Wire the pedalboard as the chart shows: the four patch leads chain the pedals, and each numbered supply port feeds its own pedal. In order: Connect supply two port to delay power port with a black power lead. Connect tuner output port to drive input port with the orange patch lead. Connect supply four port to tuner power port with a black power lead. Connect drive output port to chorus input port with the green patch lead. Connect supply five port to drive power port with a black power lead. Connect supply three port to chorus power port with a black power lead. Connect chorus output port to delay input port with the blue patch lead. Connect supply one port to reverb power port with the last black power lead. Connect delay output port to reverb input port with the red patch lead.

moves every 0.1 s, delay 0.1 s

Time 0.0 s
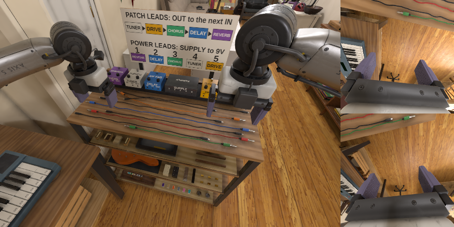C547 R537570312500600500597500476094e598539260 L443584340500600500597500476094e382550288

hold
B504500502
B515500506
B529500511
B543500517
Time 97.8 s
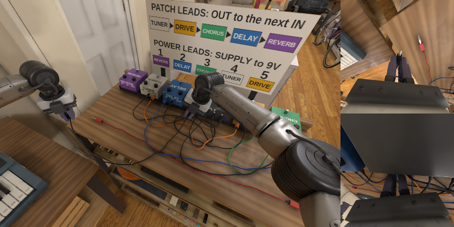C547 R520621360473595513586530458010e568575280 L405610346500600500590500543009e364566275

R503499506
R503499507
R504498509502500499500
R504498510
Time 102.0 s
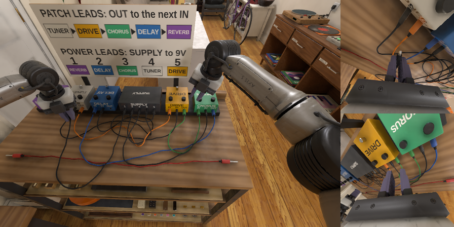C547 R524595360473595515586531459017e569562279 L405610346500600500590500543009e364566275

hold
hold
L500500500500492500500
L500500500500482500500
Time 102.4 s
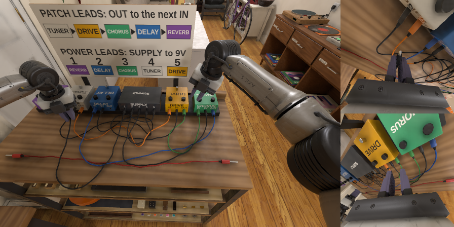C547 R524595360473595515586531459017e569562279 L405610346500600500590500543009e364566275

L500500500500469500500
L500500500500460500500
L500500500500456500500
L500500500500455500500
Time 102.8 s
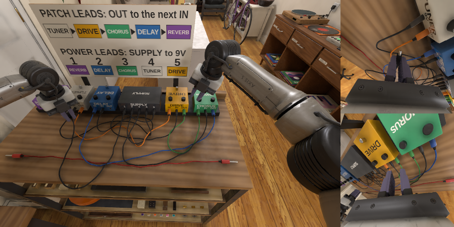C547 R524595360473595515586531459017e569562279 L405610346500600500566500575009e364566275

L500500500500454500500e499497498
L500500500500455500500
L500499500500455500500
L500500500500455500500
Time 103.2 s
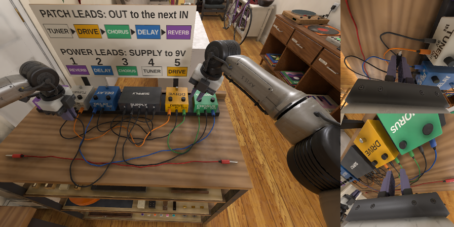C547 R524595360473595515586531459017e569562279 L405610346500600500499500600009e364566275

L500500500500454500500
L500500500500454500500e500497499
L500500500500455500500
L500500500501455500500
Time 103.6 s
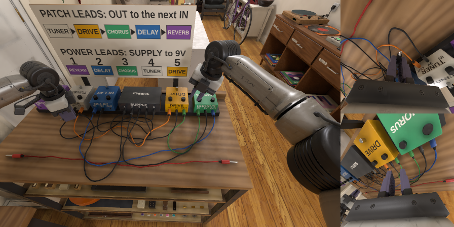C547 R525595360473595515586531459017e569562279 L405610346500600500438500578009e364565275

L500500500500454500500
L500500500500454500500
L500500500500455500500
L500500500500455500500e501496501
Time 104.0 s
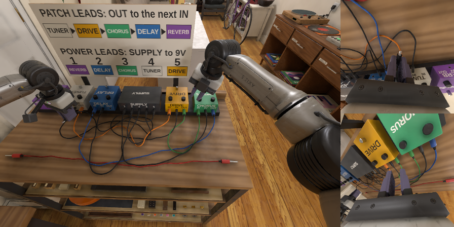C547 R524594360473595515586531459017e569562279 L405610346500600500405500531009e364565275

L500500500500454500500
L500499500500454500500
L500500500500455500500
L500500500500455500500
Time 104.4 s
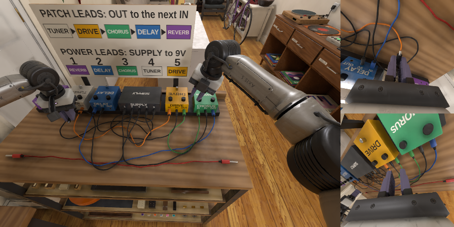C547 R524595360473595515586531459017e569562279 L405610346500600500406500467009e364564275

L500500500500454500500
L500500500500454500500e501497501
L500500500500455500500
L500500500500455500500
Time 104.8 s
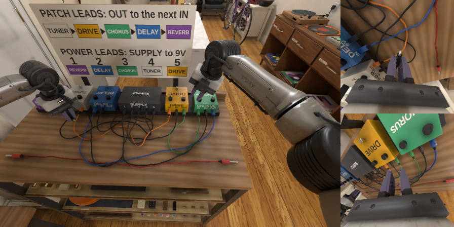C547 R524595360473595515586531459017e569562279 L405610346500600500453500412009e364564275

L500500500500454500500
L500500500500454500500
L500500500500455500500e500496499
L498500500500457500500
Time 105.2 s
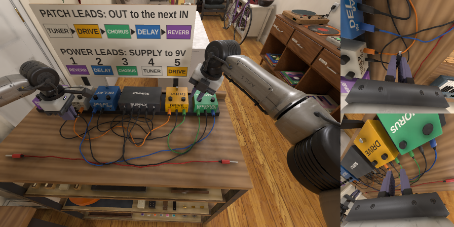C547 R524595360473595515586531459017e569562279 L405610346500600500509500400009e364564275

L493500502499467499500
L485500503498476497500
L475501505497477495500
L468501506497473495500
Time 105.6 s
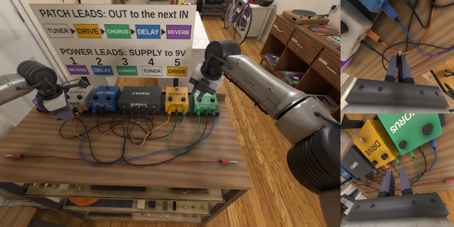C547 R525595360473595515586531459017e569562279 L402610347502600499555498417009e364564274

L465501507497470495500
L467501507497471495500
L476501505498479496500
L485501503499487497500
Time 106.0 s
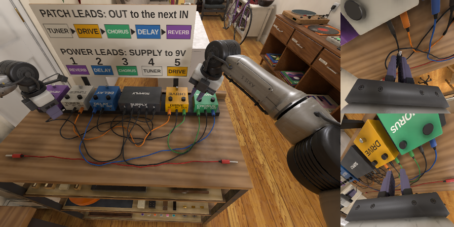C547 R524595360473595515586531459017e569562279 L388610349511599496583489446009e362566272

L490500502499491498500e499498498
L492501502499492499500e501491500
L493501503499493499500e504480501
L491500502499492498500e505474500
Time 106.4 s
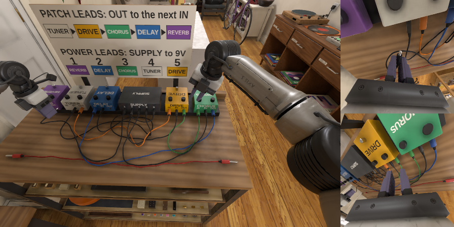C547 R524595360473595515586531459017e569562279 L383611350515599497591485461009e362565272

L489499502499491498500e505477500
L486500502499489498500e507477502
L482501504498486497500e508482504
L486499504499490498500e506489504
